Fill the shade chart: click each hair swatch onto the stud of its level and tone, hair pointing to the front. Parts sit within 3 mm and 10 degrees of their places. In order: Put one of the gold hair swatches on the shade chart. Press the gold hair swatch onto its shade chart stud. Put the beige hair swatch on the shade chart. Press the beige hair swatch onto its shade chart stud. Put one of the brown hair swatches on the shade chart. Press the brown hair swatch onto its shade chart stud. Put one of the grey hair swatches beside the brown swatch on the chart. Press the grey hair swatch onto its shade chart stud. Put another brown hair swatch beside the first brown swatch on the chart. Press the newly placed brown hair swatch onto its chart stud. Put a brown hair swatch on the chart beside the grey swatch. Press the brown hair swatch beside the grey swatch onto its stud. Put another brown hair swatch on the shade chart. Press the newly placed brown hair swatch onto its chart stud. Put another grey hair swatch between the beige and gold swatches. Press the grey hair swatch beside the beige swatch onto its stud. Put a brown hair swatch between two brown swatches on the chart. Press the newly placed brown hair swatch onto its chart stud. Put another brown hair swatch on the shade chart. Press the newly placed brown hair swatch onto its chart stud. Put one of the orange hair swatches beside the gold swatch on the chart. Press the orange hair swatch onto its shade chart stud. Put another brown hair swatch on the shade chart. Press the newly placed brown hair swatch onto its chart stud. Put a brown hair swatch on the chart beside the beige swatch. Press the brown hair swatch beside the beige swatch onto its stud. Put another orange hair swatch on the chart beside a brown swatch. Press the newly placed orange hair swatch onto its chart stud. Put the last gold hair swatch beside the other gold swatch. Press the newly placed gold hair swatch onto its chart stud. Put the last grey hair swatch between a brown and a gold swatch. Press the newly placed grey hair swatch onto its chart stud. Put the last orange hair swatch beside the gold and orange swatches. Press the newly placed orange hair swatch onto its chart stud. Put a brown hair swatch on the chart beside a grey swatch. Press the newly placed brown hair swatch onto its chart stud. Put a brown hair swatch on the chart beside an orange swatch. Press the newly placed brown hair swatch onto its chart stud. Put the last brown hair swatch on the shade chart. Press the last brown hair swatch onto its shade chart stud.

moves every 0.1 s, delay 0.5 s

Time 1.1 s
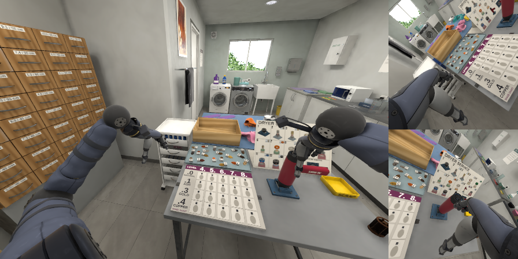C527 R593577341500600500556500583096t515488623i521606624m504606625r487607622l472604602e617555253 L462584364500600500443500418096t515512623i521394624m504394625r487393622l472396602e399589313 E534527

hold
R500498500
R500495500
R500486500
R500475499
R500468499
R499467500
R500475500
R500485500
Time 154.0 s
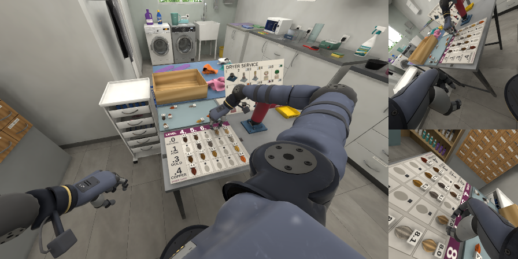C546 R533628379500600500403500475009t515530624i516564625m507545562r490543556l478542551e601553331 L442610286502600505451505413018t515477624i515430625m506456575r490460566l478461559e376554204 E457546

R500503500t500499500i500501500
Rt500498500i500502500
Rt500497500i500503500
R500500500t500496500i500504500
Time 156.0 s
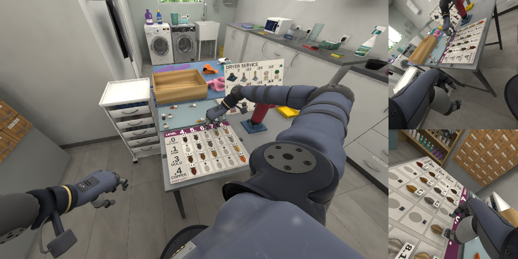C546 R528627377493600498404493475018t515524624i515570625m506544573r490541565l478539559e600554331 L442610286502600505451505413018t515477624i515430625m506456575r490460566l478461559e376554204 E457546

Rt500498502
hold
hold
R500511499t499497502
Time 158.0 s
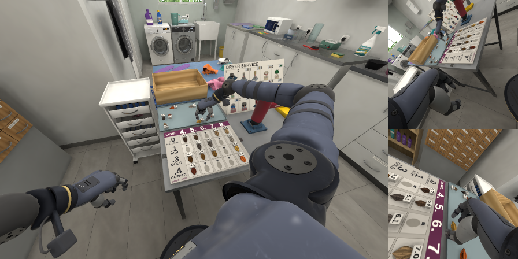C546 R515622391493600496401493510019t515523624i515570625m506544574r490541566l478539559e594556337 L442610286502600505451505413018t515477624i515430625m506456575r490460566l478461559e376554204 E457546

R458500544498534503500
R462501540499531503500
R468504534500527503500
R478508524500520502500
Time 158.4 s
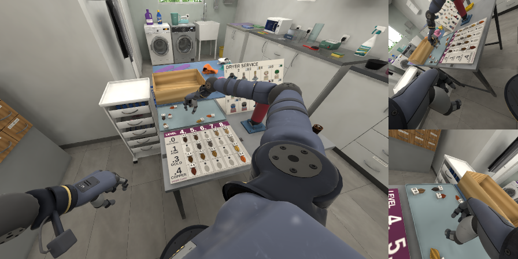C546 R496622410488599493419494558019t515523624i515570625m506544574r490541566l478539559e579560347 L442610286502600505451505413018t515477624i515430625m506456575r490460566l478461559e376554204 E457546

R487511515501512501500
R494512508501506500500
R498510503e492501499
hold
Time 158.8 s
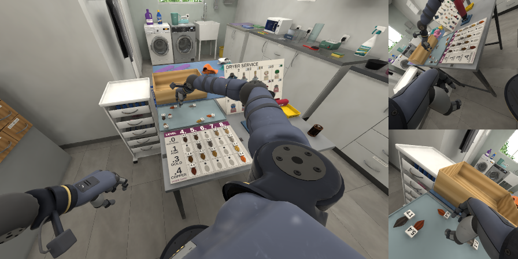C546 R476623431480598497461495592019t515523624i515570625m506544574r490541566l478539559e556562355 L442610286502600505451505413018t515477624i515430625m506456575r490460566l478461559e376553204 E457546

hold
hold
hold
R500505500
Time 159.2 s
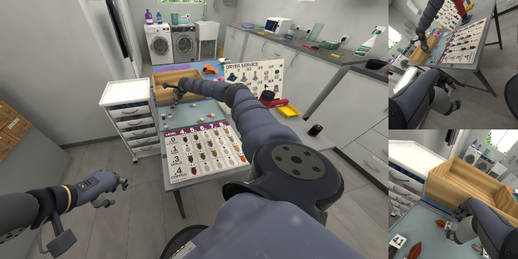C546 R471627437479598500476494597019t515523624i515570625m506544574r490541566l478539559e542565356 L442610286502600505451505413018t515477624i515430625m506456575r490460566l478461559e376553204 E457546

R501510500
R500511500
R500508500500501500500
R500505500
R501502500500500500500t500504500i500497500
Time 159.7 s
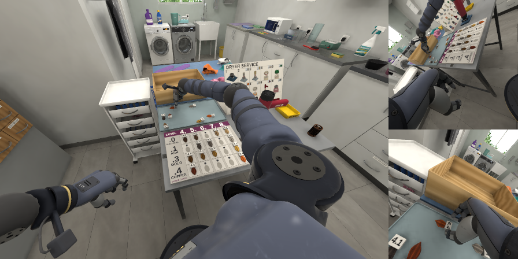C546 R471628437479598501476494597019t515523624i515570625m506544574r490541566l478539559e542565356 L442610286502600505451505413018t515477624i515430625m506456575r490460566l478461559e376554204 E457546

Rt500505500i500496500
Rt500505500
Rt500505500i500495500
Rt500505500i500496500
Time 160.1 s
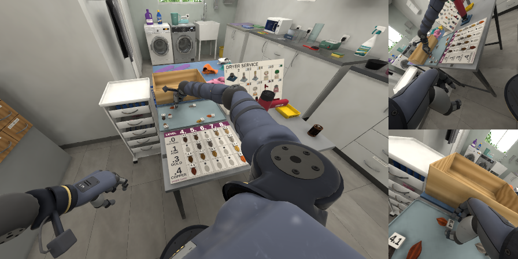C546 R471632437479598501477494597019t515523624i515570625m506544574r490541566l478539559e541567356 L442610286502600505451505413018t515477624i515430625m506456575r490460566l478461559e376553204 E457546

Ri500496500
Rt500502499i500498499
Rt500506498i501494498m500500498r500500499l501500499
Rt500510497i501490497m500500497r500500497l501500497
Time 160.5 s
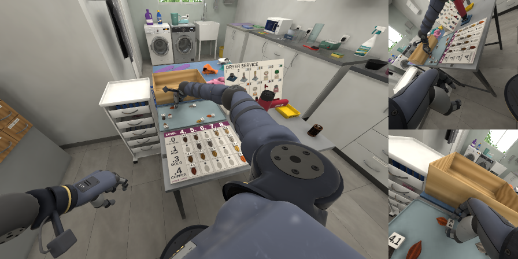C546 R471632437479598501477494597014t515527624i515567625m506544574r490541566l478539559e540567356 L442610286502600505451505413018t515477624i515430625m506456575r490460566l478461559e376554204 E457546

R501499500t500511497i501489497
R501494499t501511497m500500497r500500497
R501488498m500500497r500500497l501500497
R504482494500497500500m500500497
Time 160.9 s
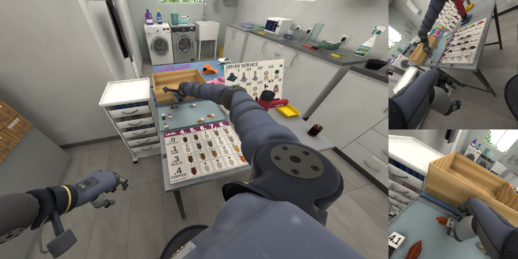C546 R471632437479598501477494597010t515529625i515566625m506544574r490541566l478539559e540567356 L442610286502600505451505413018t515477624i515430625m506456575r490460566l478461559e376554204 E457546

R507479487500494500500m500500497r500500497
R514482476500489500500m500500497r500500497l500500498
R520489465500485500500
R526495456499481500500m500500497r500501497l500501498e553491489
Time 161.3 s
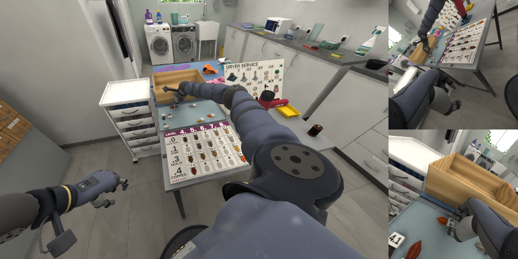C546 R471631437479598501477494597009t515530624i515564625m507544571r490540563l479539556e541566356 L442610286502600505451505413018t515477624i515430625m506456575r490460566l478461559e376553204 E457546

R529499449499478500500e555491484
R530500447499477501500e550494482
R530501446499476500500m500501498r499501499l500501499
R529500446499476500500
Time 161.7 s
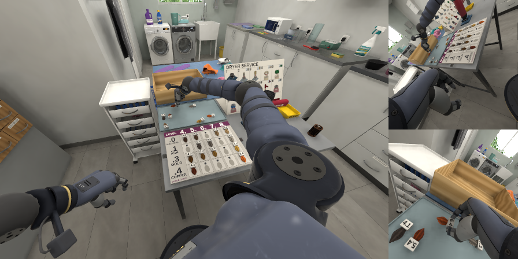C546 R476623429479598499465494593009t515530624i515564625m507544567r490540559l479539553e552562355 L443610286502600505451505413018t515477624i515430625m506456575r490460566l478461559e376553204 E457546

R529500447499476500500
R530501447499476500500r500501499l500501500
R530500446499476500500
R529500446499476500500
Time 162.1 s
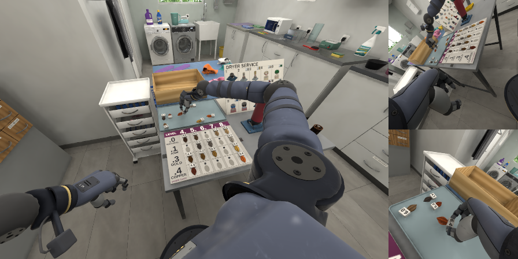C546 R488623407481598492437494578009t515530624i515564625m507544564r491541557l479540552e575559349 L442611286502600505451505413018t515477624i515430625m506456575r490460566l478461559e376554204 E457546

R529500447499477500500
R529501447499477500500e524492475
R530501446499476500500e522493474
R530500447499476500500e521494473
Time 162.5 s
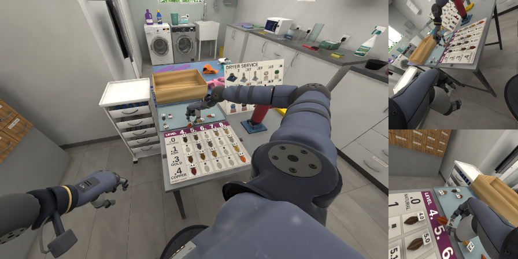C546 R501623383485598486414494551010t515530624i515564625m507545563r490542556l478541551e592557338 L442611286502600505451505413018t515477624i515430625m506456575r490460566l478461559e376554204 E457546

R529500448499477500500
R525501453499479500500
R522503459498482500500
R516508471498487500500
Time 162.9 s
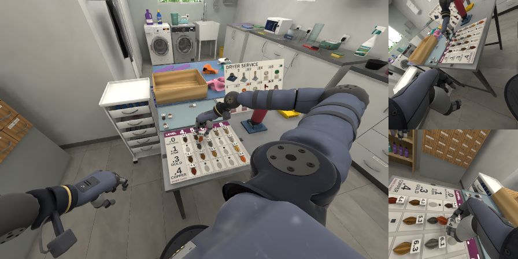C546 R513623363490598482403494523010t515530624i515564625m507545563r490542556l478542551e604552327 L442611286502600505451505413018t515477624i515430625m506456575r490460566l478461559e376554204 E457546

R510511482499492500500
R505511492500496500500
R502509497
hold
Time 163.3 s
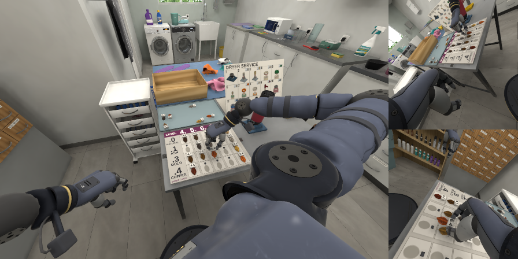C546 R526623338497598480401494486009t515530624i515564625m507545563r490542556l478542551e612549316 L442611286502600505451505413018t515477624i515430625m506456575r490460566l478461559e376554204 E457546

R500501500499500499500
hold
R500500500500500500500
hold
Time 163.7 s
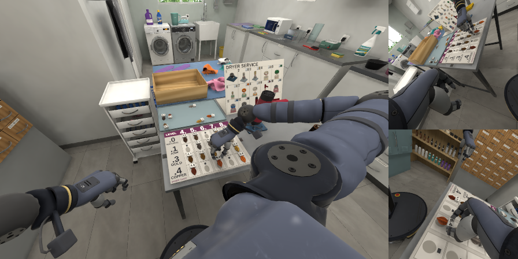C546 R530627331499598479403494475009t515530624i515564625m507545563r490542556l478542551e614548313 L442611286502600505451505413018t515477624i515430625m506456575r490460566l478461559e376554204 E457546

R500500500
R500502501500501499500
R500505501499502499500
R500507501
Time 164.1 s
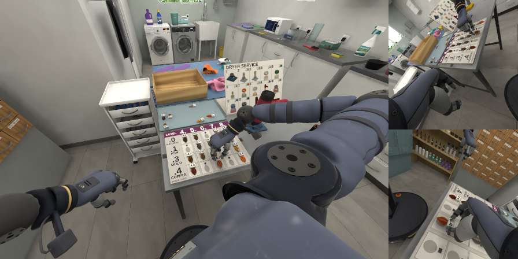C546 R530628331500598479403494475009t515530624i515564625m507545563r490542556l478542551e613548313 L442611286502600505451505413018t515477624i515430625m506456575r490460566l478461559e376554204 E457546

R500506500t500508498i501492498
R500504500t500503499i500497499
R500503500t500499500i500501500
Rt500498500i500502500
Rt500497500i500503500
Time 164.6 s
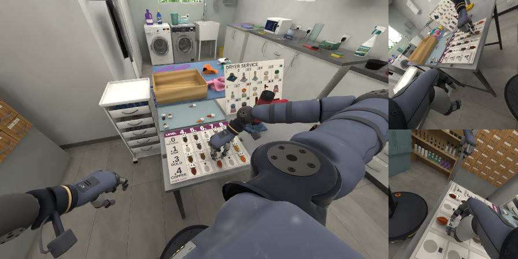C546 R530629331500598478403495477009t515530624i515564625m507545563r490542556l478542551e613548314 L442611286502600505451505413018t515477624i515430625m506456575r490460566l478461559e376554204 E457546

R500500500t500496500i500503500
R500498500t500496500m500500501r500500501
R500493499t500497500m500499505r500498503l500500503
R500489499t500498500i500501500m500498507r500498506l500499504
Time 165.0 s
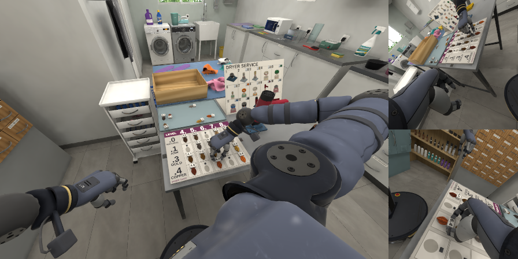C546 R530631332500598478403495477011t515529624i515565625m507545563r490542556l478542551e612548315 L442611286502600505451505413018t515477624i515430625m506456575r490460566l478461559e376554204 E457546

R499489499502500500500m500498508r500499504l501498506
R497491499504500501500i500501500m500500503r500500503
R492494496508500503500m500500502r500500502l500499502
R488498494513499505500m499500502r500500502l500500502
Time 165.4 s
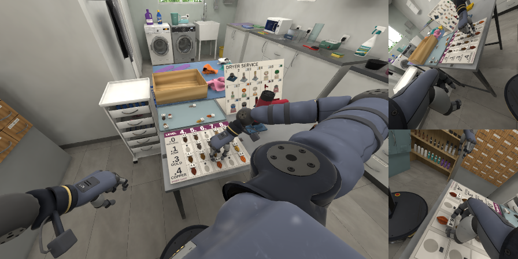C546 R530631331500597478403495477016t515525624i515569625m507545563r490542556l478542551e612548315 L442611286502600505451505413018t515477624i515430625m506456575r490460566l478461559e376554204 E457546

R488501494513499504500r500500502
R491503496509499503500m500500502r500500502e503501496
R495506498504499502500m500501502r500500502
R499508499501500501500r500500502l500499501
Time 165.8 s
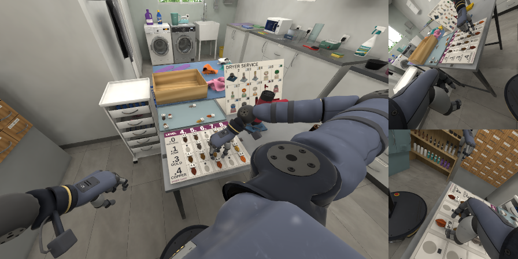C546 R530626331500598481403495477018t515524624i515570625m507543571r490541561l479540557e614547312 L442611286502600505451505413018t515477624i515430625m506456575r490460566l478461559e376554204 E457546

R501508500
R501511500
R500513500t500499501
R500514500
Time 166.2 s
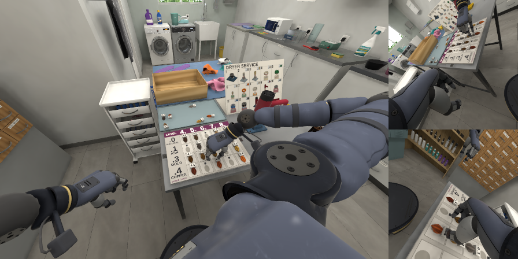C546 R525627330494600497403494475018t515524624i515570625m506543573r490541564l478540559e615547310 L442611286502600505451505413018t515477624i515430625m506456575r490460566l478461559e376554204 E457546

hold
hold
R500509500t500498502
R500505500
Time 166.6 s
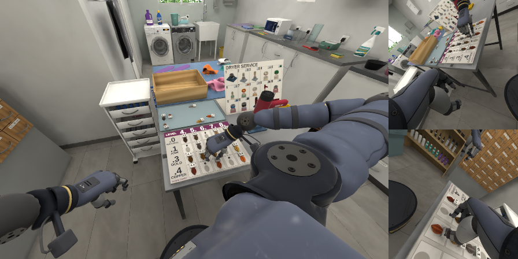C546 R525628330494600499403494475018t515524623i515570625m506544574r490540566l478539560e615547311 L442611287502600505451505413018t515477624i515430625m506456575r490460566l478461559e376554205 E457546

R500501500t500497502
R500497500
R500494500t500496501
R500490501500501502500t500499500
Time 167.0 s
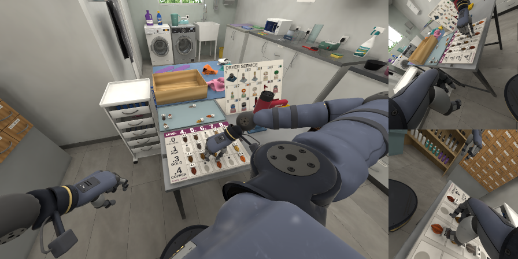C546 R525628331495600500403495475018t515524623i515570625m506544574r490540566l478539560e614547312 L442611287502600505451505413018t515477624i515430625m506456575r490460566l478461559e376554205 E457546

R499489507500504501500t500501499
R498490516500509500500 L500500500
R496494532500517499500
R494499545500524498500
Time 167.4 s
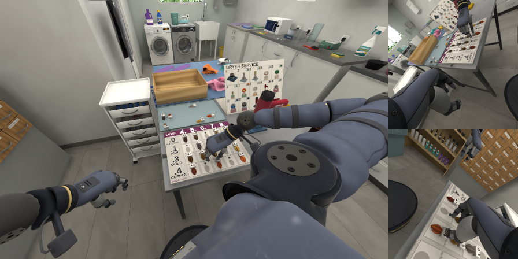C546 R525627330494600499403494475019t515523625i515570625m506544574r490540566l478539560e615547310 L442611286502600505451505413018t515477624i515430625m506456575r490460566l478461559e376554204 E457546

R493501556500530498500
R492500563500534498500e487505523
R491500567500536499500e486509525
R490500568500537499500
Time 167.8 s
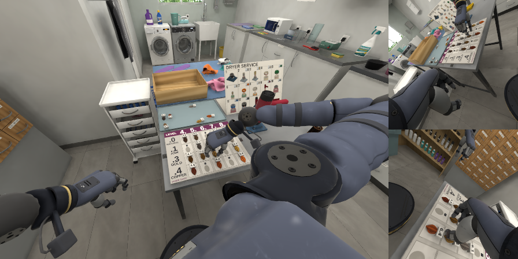C546 R524623333493600499402493481019t515523625i515570625m506544574r490540566l478539560e616546308 L442611286502600505451505413018t515477624i515430625m506456575r490460566l478461559e376554204 E457546

R491500567500536498500
R491500566500536498500
R492501561500533498500
R493503552500528499500
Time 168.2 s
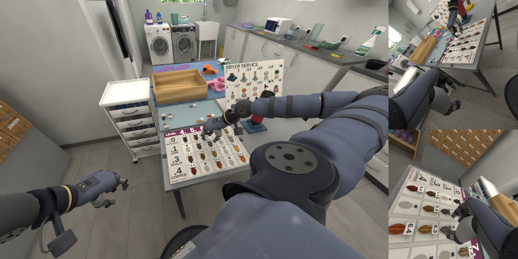C546 R521623356496600501403496524019t515523625i515570625m506544574r490540566l478539560e611547316 L442610286502600505451505413018t515477624i515430625m506456575r490460566l478461559e376554204 E457546

R495507537501520499500
R497511523501513499500
R499511511501507499500
R500509504 L500500499
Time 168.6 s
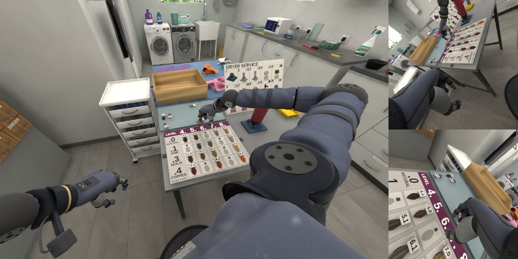C546 R518623386499600500429499571019t515523625i515570625m506544574r490540566l478539560e602552329 L442610286502600505451505413018t515477624i515430625m506456575r490460566l478461559e376553204 E457546

hold
R501502499500500500500
hold
R500500500
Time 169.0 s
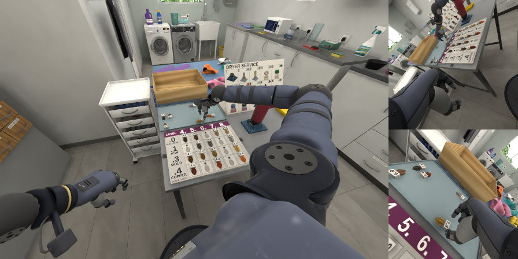C546 R515625403500600500455500589019t515523625i515571625m506544574r490540566l478539560e592557338 L443610286502600505451505413018t515477624i515430625m506456575r490460566l478461559e376553204 E457546

R500500500
R500504500
R500509500
R500510500
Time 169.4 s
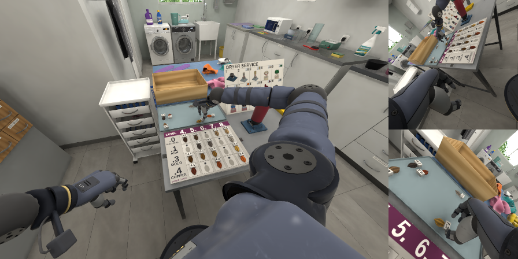C546 R515628404500600500457500590019t515523625i515571625m506544574r490540566l478539560e591558339 L442610286502600505451505413018t515477624i515430625m506456575r490460566l478461559e376553204 E457546

R500509500
hold
Rt500505500i500497500
R500500500i500496500
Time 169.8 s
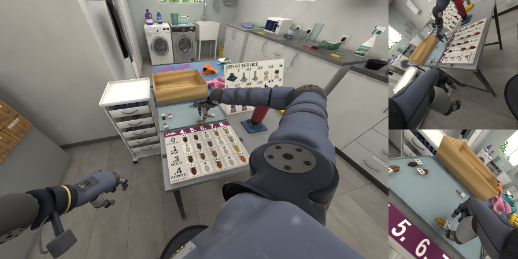C546 R515629404500600500457500590019t515523625i515571625m506544574r490540566l478539560e591558339 L442610286502600505451505413018t515477624i515430625m506456575r490460566l478461559e376554204 E457546

Rt500505500
Rt500505500i500496500
Rt500505500i500496500
Ri500496500
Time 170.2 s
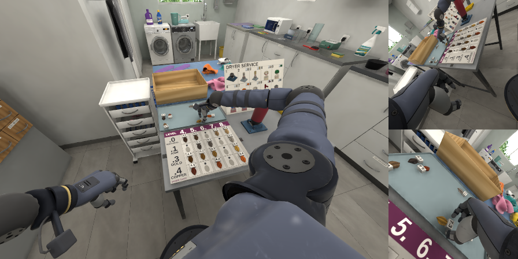C546 R515632404500600500457500590019t515523625i515570625m506544574r490540566l478539560e590559340 L442610286502600505451505413018t515477624i515430625m506456575r490460566l478461559e376554204 E457546

Rt500502499i500498499
Rt501506498i501494498m500500498r500500498l501501498
Rt501511496i502490497m500500497r500500497
R500499500l501501497
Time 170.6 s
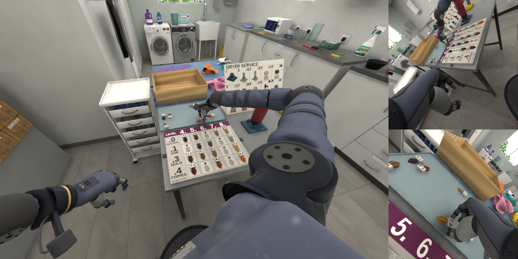C546 R515632404500600500457500590012t515529625i515567625m506544574r490540566l478539560e590559340 L442610286502600505451505413018t515477624i515430625m506456575r490460566l478461559e376554204 E457546

R501494500i501490497m500500497r500500497
R501488499500499501500m500500497r500500497l500500498
R503482494500496501500m500500497l500500498
R506479487499491500500m500500497r500500497l500500498
